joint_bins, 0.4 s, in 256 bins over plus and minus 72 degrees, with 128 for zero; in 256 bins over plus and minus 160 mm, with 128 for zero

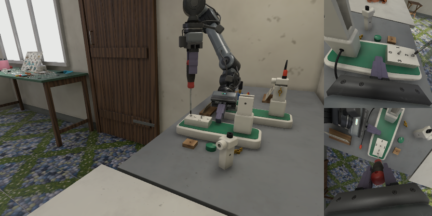R joints 96 -7 -127 113 -53 -8 -7, 278 20 1038, 0 0 -100, 52 -85 0, 32. L joints 33 34 -86 68 -22 24 -160, 377 60 852, 3 -83 -55, -100 -3 -1, 0. Torso joints 640. Base. Camera 530 -627 1127, -48 82 -32, 87 50 -2

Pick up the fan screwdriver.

128 127 127 127 129 128 46 61 128 128 128 127 128 129 128 0 130 128 128 128
